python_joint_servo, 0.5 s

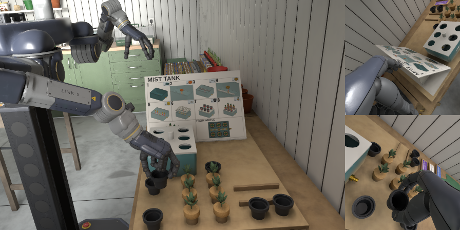R joints 86 100 -116 122 47 -39 64, 406 -329 121, 0 0 -100, 100 -8 0, 46, tips 15 16 124, 24 77 125, 7 78 125, -10 42 56, -22 41 51. L joints 87 94 -36 130 113 -93 29, 300 225 361, 0 0 -100, -92 40 0, 96, tips 15 12 123, 21 -106 124, 4 -106 125, -13 -107 122, -28 -104 102. Torso joints 563. Base. Camera 477 -1002 560, -3 93 -37, 100 1 -6
right.servo_j([1.502, 1.744, -2.022, 2.127, 0.826, -0.678, 1.114])
right.gripper.move(0.046)
right.move_thumb(0.015, 0.016, 0.124)
right.move_index(0.024, 0.077, 0.125)
right.move_middle(0.007, 0.078, 0.125)
right.move_ring(-0.010, 0.042, 0.056)
right.move_little(-0.022, 0.041, 0.051)
left.servo_j([1.521, 1.641, -0.632, 2.269, 1.978, -1.627, 0.507])
left.gripper.move(0.096)
left.move_thumb(0.015, 0.012, 0.123)
left.move_index(0.021, -0.106, 0.124)
left.move_middle(0.004, -0.106, 0.125)
left.move_ring(-0.013, -0.107, 0.122)
left.move_little(-0.028, -0.104, 0.102)
torso.move(0.563)
base.move(0.000, 0.000, 0.000)

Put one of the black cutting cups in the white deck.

right.servo_j([1.161, 1.734, -1.804, 2.191, 0.912, -1.055, 1.351])
right.gripper.move(0.031)
right.move_thumb(0.016, 0.028, 0.123)
right.move_index(0.023, 0.071, 0.124)
right.move_middle(0.006, 0.072, 0.124)
left.servo_j([1.521, 1.643, -0.629, 2.267, 1.981, -1.629, 0.507])
torso.move(0.562)
